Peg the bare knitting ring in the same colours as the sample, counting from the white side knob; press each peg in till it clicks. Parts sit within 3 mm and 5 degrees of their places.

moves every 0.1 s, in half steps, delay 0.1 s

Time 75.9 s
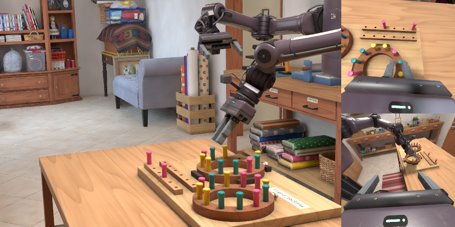C511 R545538716522540411403505478110e592521815 L524589612441579483473500596028e617517576

L413504435500494500500
L413504435500492500500
L410504435500492500500e477492512
L412508436500494500500e475492516
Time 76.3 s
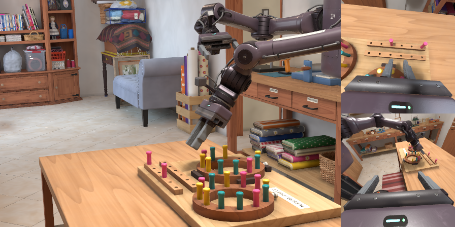C511 R545538716522540411403505478110e592521815 L506588598442579480468500595028e609518580

L421512441500494500500e479496513
L435514449500494500500e485496510
L452516463
L469518478500498500500
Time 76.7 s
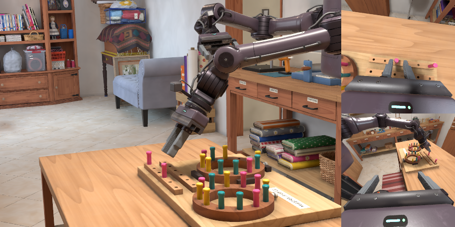C511 R545538716522540411403505478110e592521815 L491590587443579478464500593028e598518587

L485516487
hold
hold
hold
L493524496
